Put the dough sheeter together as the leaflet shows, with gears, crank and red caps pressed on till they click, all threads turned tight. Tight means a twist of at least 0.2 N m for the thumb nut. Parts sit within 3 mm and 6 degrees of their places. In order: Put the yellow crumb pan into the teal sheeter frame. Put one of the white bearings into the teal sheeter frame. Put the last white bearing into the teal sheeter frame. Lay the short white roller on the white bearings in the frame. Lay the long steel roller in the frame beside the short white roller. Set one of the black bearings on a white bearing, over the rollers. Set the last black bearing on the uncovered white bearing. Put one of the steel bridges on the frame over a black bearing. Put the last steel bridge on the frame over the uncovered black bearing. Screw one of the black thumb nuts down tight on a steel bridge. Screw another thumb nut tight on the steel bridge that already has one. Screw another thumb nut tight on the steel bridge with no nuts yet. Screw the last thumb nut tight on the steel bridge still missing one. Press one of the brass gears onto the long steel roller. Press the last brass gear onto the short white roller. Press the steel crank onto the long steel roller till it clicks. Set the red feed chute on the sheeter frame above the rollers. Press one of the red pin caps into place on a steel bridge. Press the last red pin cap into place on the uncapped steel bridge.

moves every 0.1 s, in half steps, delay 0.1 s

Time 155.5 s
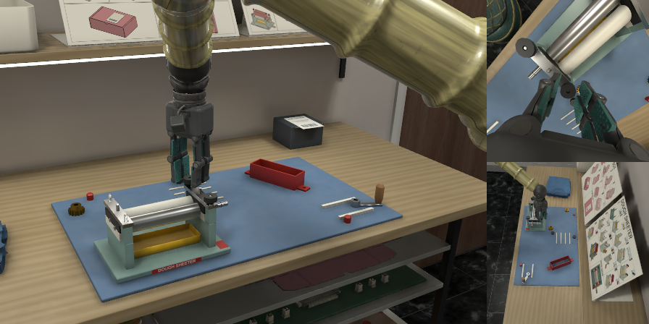C521 R477604501500600499408500540035e492492395

R502498498500388500500
R502498500500388500500e532448541
R500498500500388500500
R500500498500388500500e539448546
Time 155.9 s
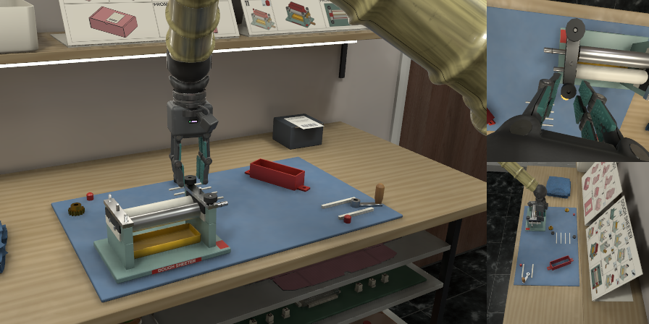C521 R477604501500600499409500459035e499481402

R500498498500400500484
R502498500500442500500
R500498500500494500500
R502498500500550500500e475528472
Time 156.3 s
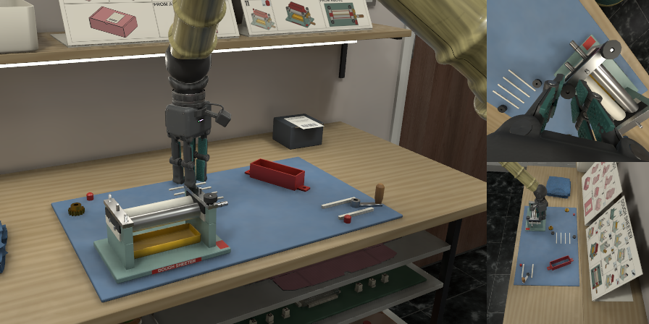C521 R477604501500600499445499416024e506471411

R502498500500592500500
R502498500500612500493e456558446
R502498500502614500504
R502498500502614498500e461560452
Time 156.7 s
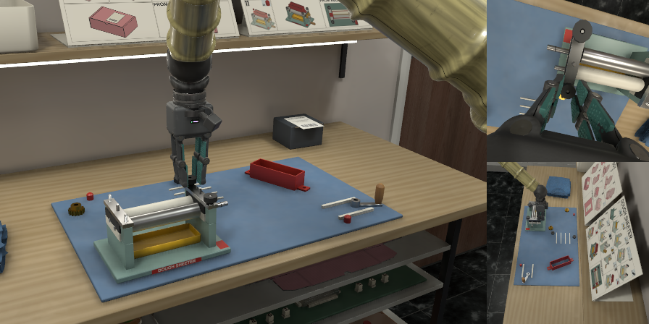C521 R477604501499600498409499458024e500479404

R502498500502614498500e463560458
R502498500500614498500e466560459
R502498500502614498500
R502498500502612498500e475556469
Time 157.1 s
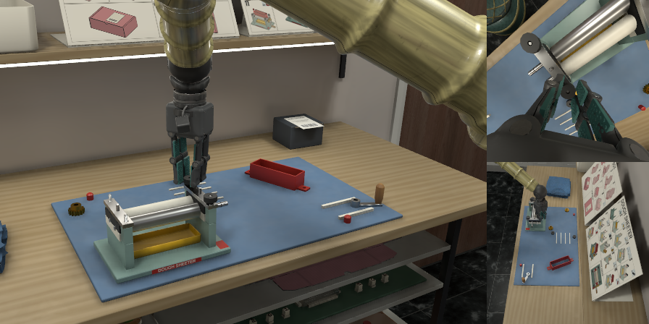C521 R477604501499600499412500548024e493490396

R502498500502608498500e477556470
R500498500500608500500e479552474
R500498500500608500500
R500498500502608500500e482548482
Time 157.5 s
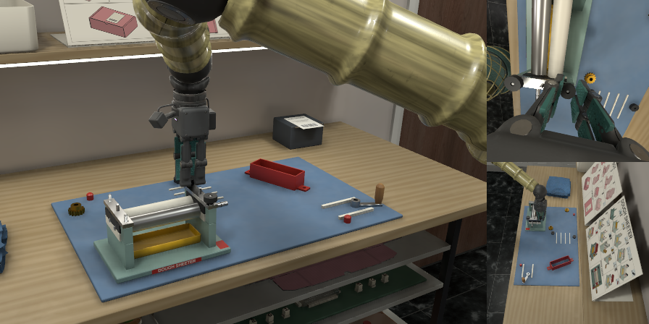C521 R477604501499600499473501596024e488501390

R500498500502608498500
R500498500502608498500e486544481
R500498500502608500500e486546485
R500498500502608500500e488542485
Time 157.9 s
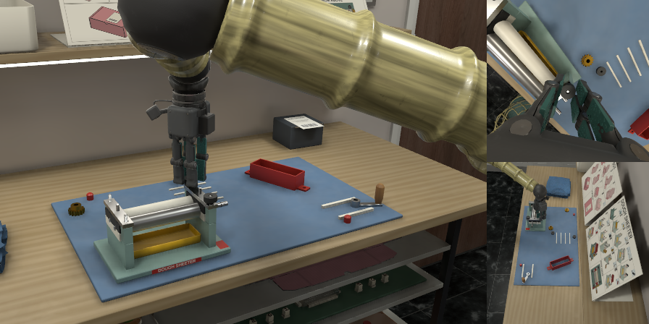C521 R477604501500600500550500587024e485510386

R500498500502606500500e491536487
R500498500502580500500
R500498500502538500500
hold
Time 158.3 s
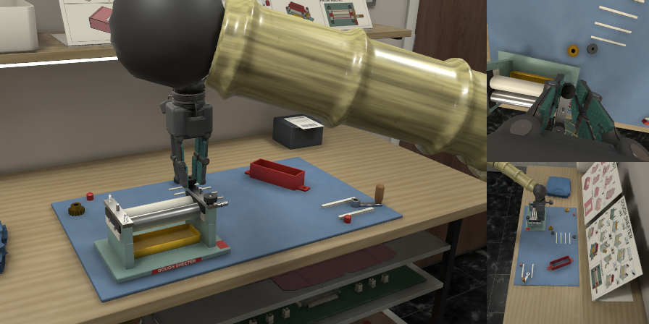C521 R477604501500600500592500539024e483516384

hold
R500498500500502500511
R500496500500496500500e498508500
R500496500500458500500e502494500
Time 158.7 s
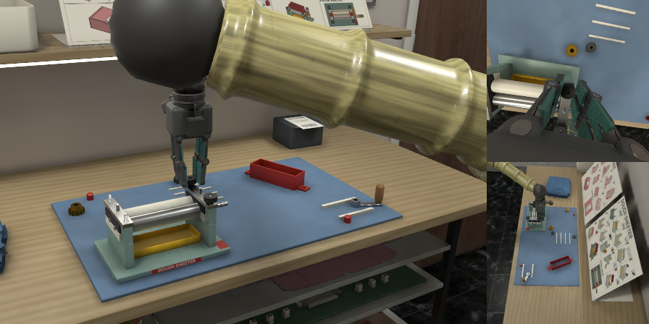C521 R477604501500600500593500537029e483517384

R500500498500416500500e507476505
R502498498500398500500e509466507
R502498500500394500500e509466509
R502498498500394500500
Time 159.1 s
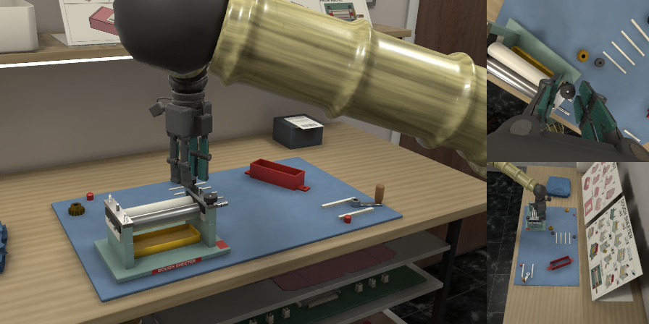C521 R477603501500600500556500583035e484513385

R500500500500394500500e513460513
R500498500500394502500e513462513
R502498498500392500500
R502496498500392500500e516456518
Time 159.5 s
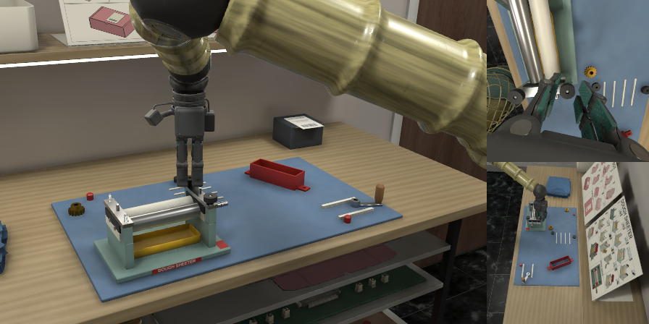C521 R477604501499600500480500598035e487505388

R502498498500394500500
R500498500500394500500e519456524
R500498500500390500500e521456526
R502498500500388500500
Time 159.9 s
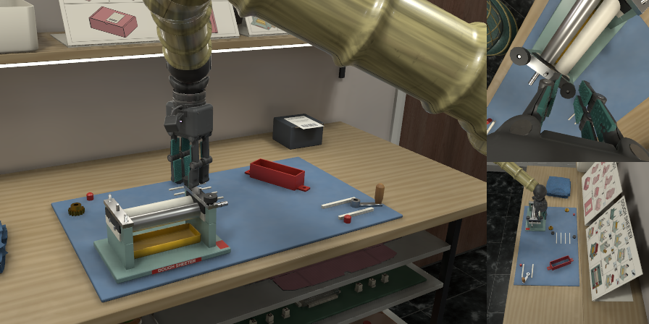C521 R477604501500600500422500563035e491495393

R502498498500388500500e528448533
R502498498500388500500
R500498498500388500500e532448539
R500498500500388500500
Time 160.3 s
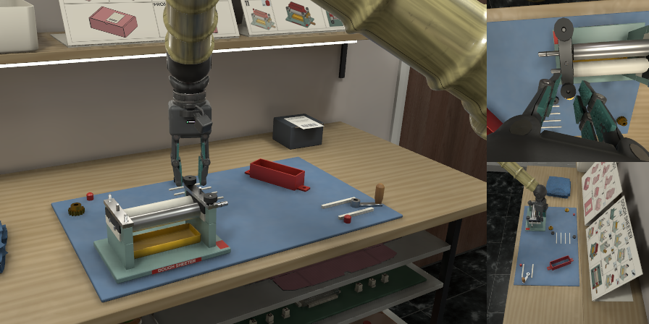C521 R477604501500600499403500474035e496484400

R502498500500388500500e539450546
R502498500500390500500
R502498498500390500500
R500498498500388500500e548452557
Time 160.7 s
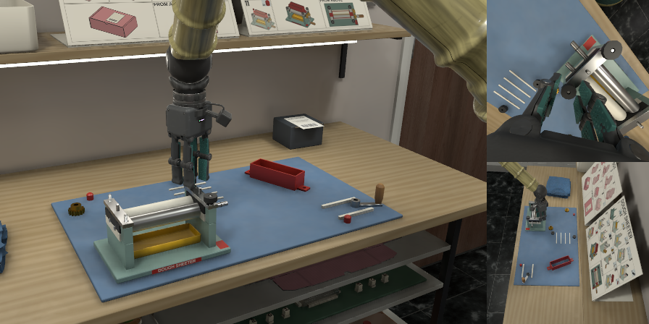C521 R477604501500600499453500412035e505472410

R500498500500388500500
R500498500500388500500e551462563
R500498500500388500500
R502498498500390500500
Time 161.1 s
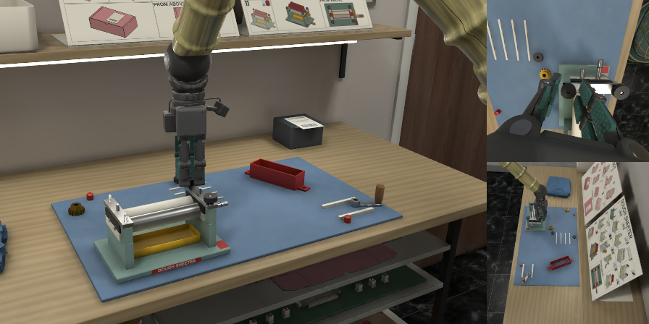C521 R477604501500600500535499406035e516463423

R500498498500390500500e556472569
R500498498500414500484
hold
R500500498500518500500
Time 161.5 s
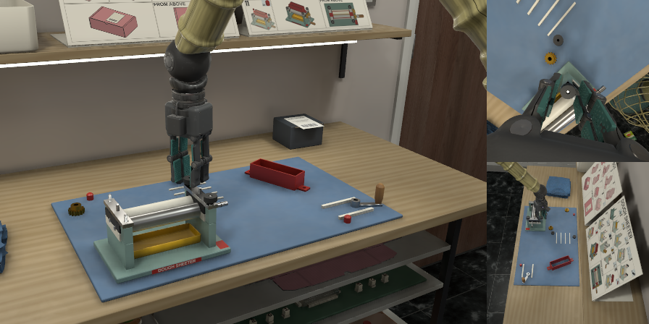C521 R477603501500600500586500450029e527457437

R500500500500570500500e463516454
R500500500500602500500
R500500500502614500495e440532424
R502500500502616500500
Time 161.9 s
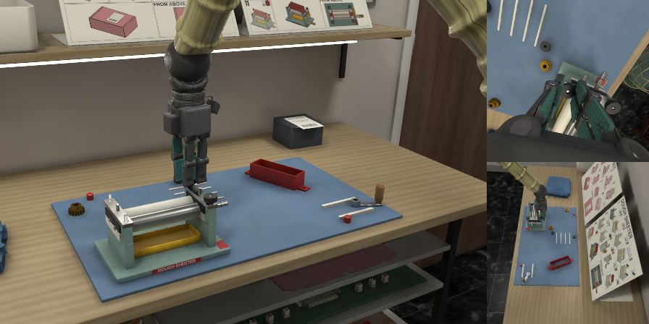C521 R477604501500600499549499413023e522459430

R502500500502614498500e438544424
R502500500502614498500e438552426
R502500500502614498500e440556428
R502500500502614498500
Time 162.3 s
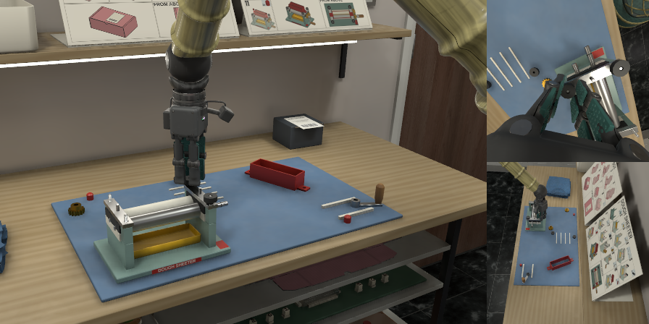C521 R477604501500600499468499405022e510467416

R502500500502614498500e447560439
R502500500502614498500e450562441
R502500500502614498500e454564447
R502500500502614498500e461562452
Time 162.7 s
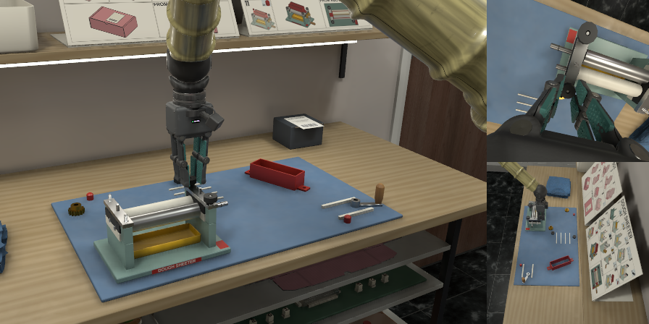C521 R477604501500600499409499459022e500479404

R502500500502614498500e463562456
R502500500502614498500e466562459
R500500500502614498500e470560463
R500500500502612500500e473560469
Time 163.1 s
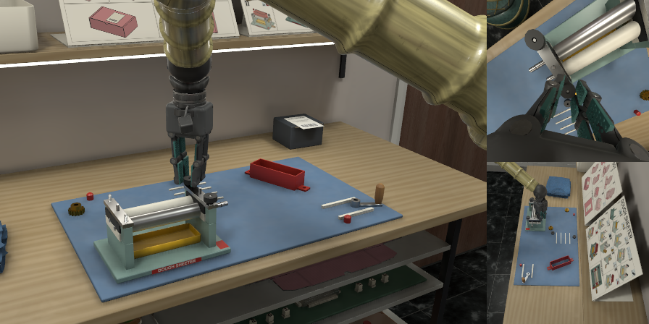C521 R477604501499600499408500540022e493490395

R500500500502610500500
R500500500500608500500e479550476
R500500500500608500500
R500500500502608500500e484546478
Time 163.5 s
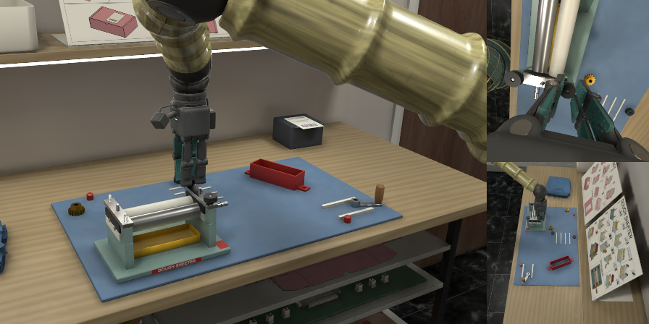C521 R477604501499600499465500594022e488501390

R500500500502608498500e484548480
R500498500500608498500e484548486
R500498500500608500500
R500498500502608500500e489540487
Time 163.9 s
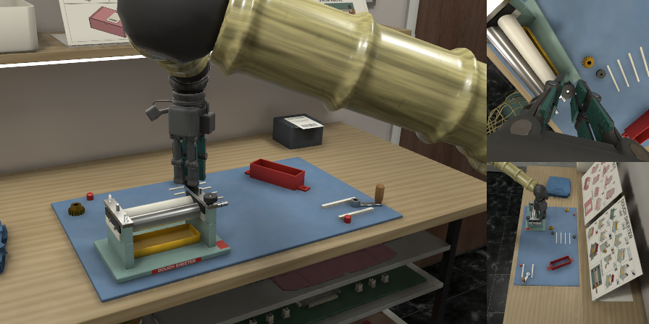C521 R477604501500600499542501591022e485510386

R500500500502608500500
R500500500502600500500e491536489
R500500500502564500500
R500500500502524500500
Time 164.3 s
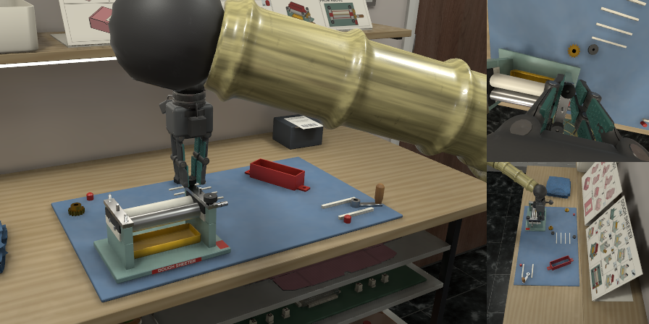C521 R477604501500600500592501539022e483517384

hold
hold
R500498500500502500512
R500498500500496500500
R500498500500460500500e502492502
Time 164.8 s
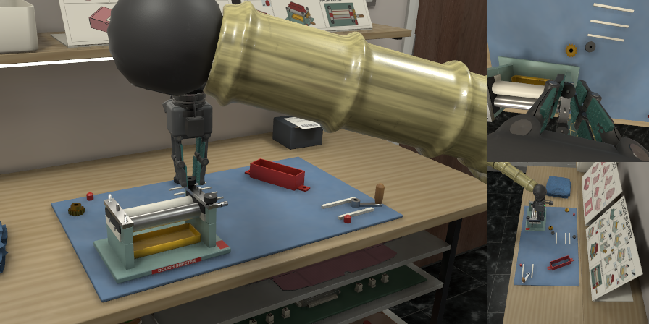C521 R477604501500600500594500534022e483518384

R500500498500418500500
R500498498500398500500e509468505
R502498500500394500500e509468505
R502498500500392500500e509468509
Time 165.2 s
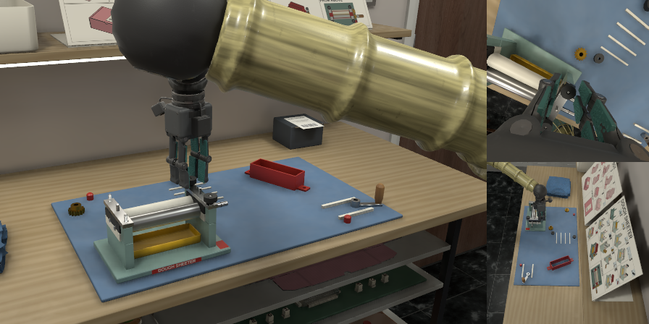C521 R477604501500600500574501568035e484514385

R502500498500392500500
R502498498500394500500e513460513
R502498498500394500500e513462513
R500498500500394500500e514462515
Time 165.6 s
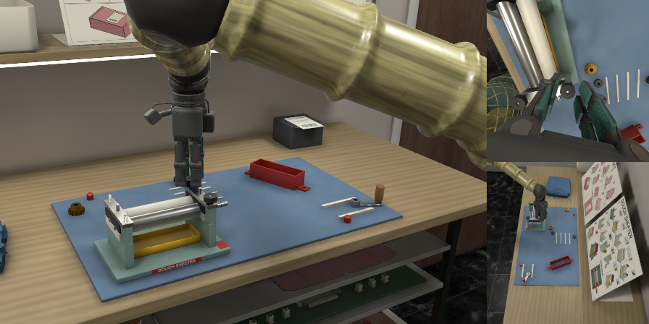C521 R477604501500600500503500600035e486506388

R500498500500394500500e516458518
R502498500500392500500e518454522
R502498498500390500500e521452524
R500498498500388500500e523452528
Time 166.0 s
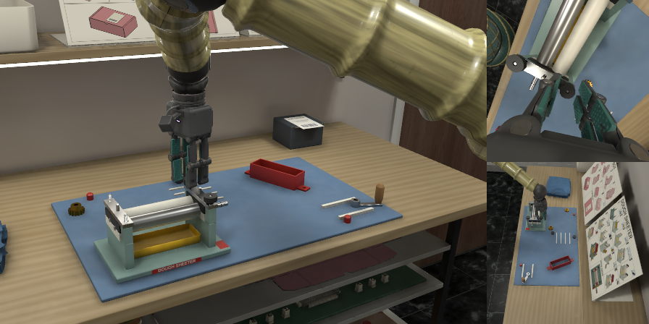C521 R477604501500600500424500566035e490497392

R500498500500388500500
R502498500500388500500e530446535
R502498500500390500500e530448537
R500498498500390500500e534448539
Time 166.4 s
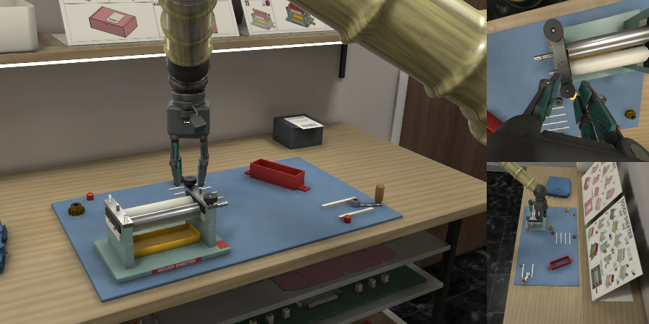C521 R477604501500600499401500488035e495486398

R500498500500388500500e539448544
R502498500500388500500
R502498500500388500500e544448554
R502498500500388500500
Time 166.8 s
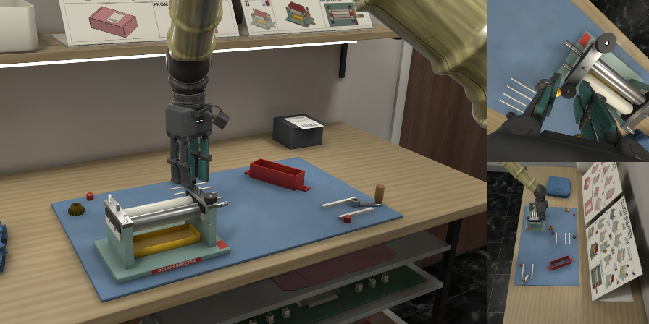C521 R477604501500600500441500419035e504474408

R500498498500388500500e549454559
R500498498500388500500
R500498500500390500500e553462563
R500498500500416500480
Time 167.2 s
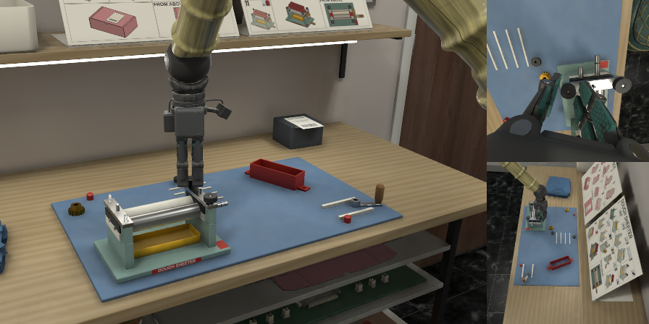C521 R477604501500600500521500402035e514464421

R500498498500460500500
R500498496500518500500
R500498500500572500500e461524456
R500498500500602500500
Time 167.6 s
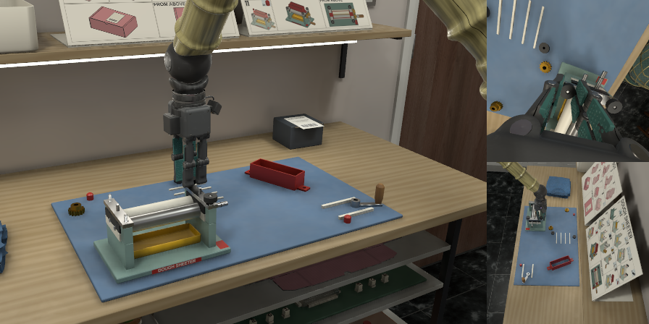C521 R477604501500600500550499413024e518461427

R500498500500612500500e442546432
R500498500500614500500
R500498500502614498500e445556433
R500498500502614498500e447560435
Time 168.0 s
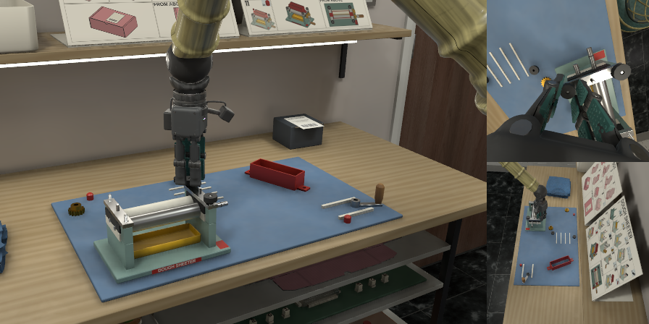C521 R477604501500600499475498403024e508469414

R500498500502614498500
R500498500502614498500e454562445
R500498500502614498500
R500498500502614498500e461562452
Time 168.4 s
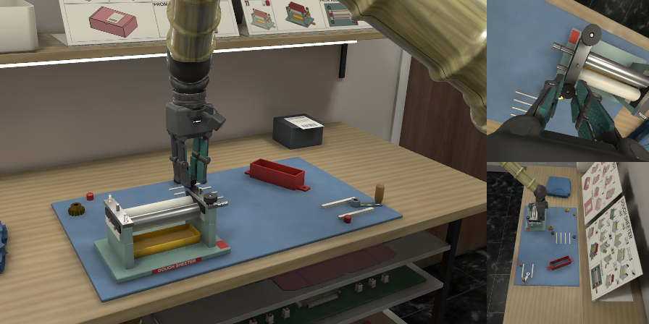C521 R477604501499600498411499454024e499481403

R500498500502614498500
R500498500502614498500e468562459
R500498500502614498500
R500498500502612498500e475558469
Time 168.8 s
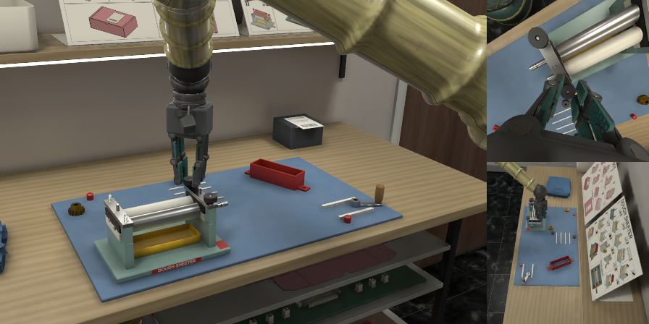C521 R477604501499600499406500534024e492492394

R500498500502610498500
R500498500502608498500e479552476
R500498500500608500500e482550480
R500498500500608500500
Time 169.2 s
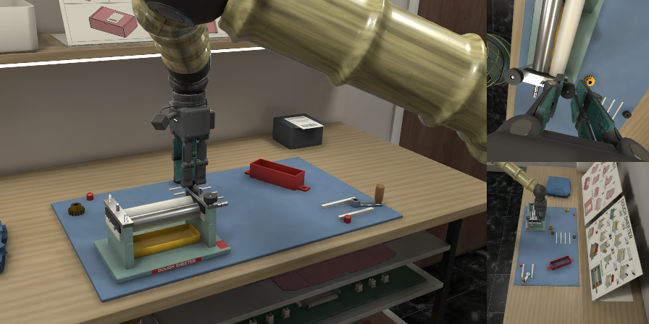C521 R477604501500600500460500592024e487503389

R500498500502608500500e486542483
R500498500502608500500e486544483
R500498500500608500500e489540487
R500498498500468500500
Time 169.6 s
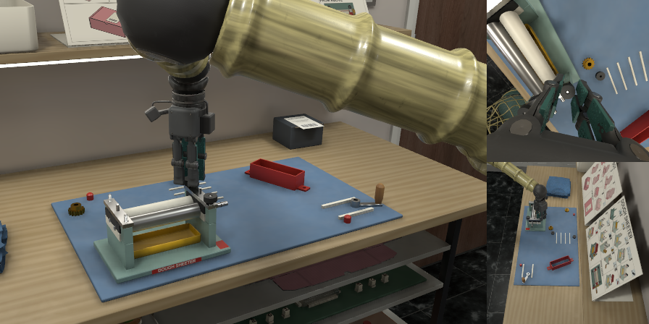C521 R477604501500600500528500596025e484512385

Re509470505
hold
R500498500500484502490
hold
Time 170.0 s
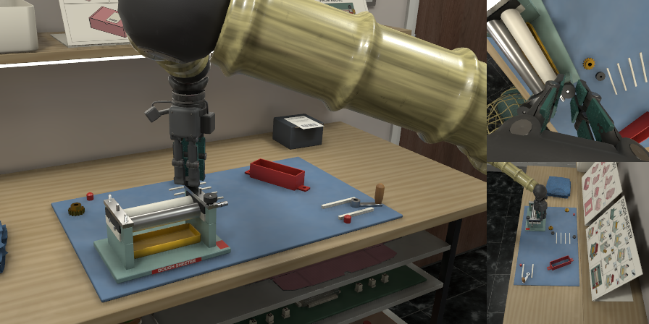C521 R477604501500600500525500597022e485510386

R500498500500498500513
hold
hold
hold
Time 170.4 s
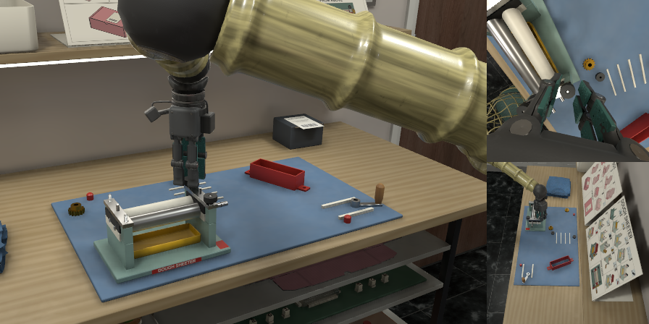C521 R477604501500600500524500597033e485510386

R502492498
R500472498
R499460506500494500500e506482501
R498466522500478500500e504482522
